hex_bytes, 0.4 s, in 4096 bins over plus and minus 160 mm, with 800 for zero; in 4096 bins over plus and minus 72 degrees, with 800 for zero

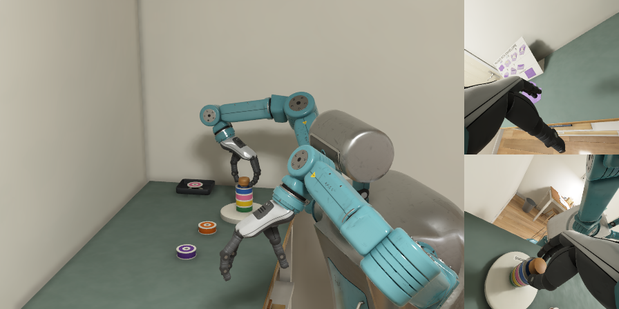R 33 654 1883, 0 100 0, 83 0 -55, 41, tips 15 19 124, 21 75 125, 4 75 125. L 39 568 1124, 0 100 0, 96 0 28, 96, tips 15 12 123, 21 -106 124, 4 -106 125. Base. Camera 773, 0 29 96, 100 1 0

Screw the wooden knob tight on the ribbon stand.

8078018037FD8007FEA358028338017FE7BF8068007BF801800800800800800800000800800800800800800800800800800800800
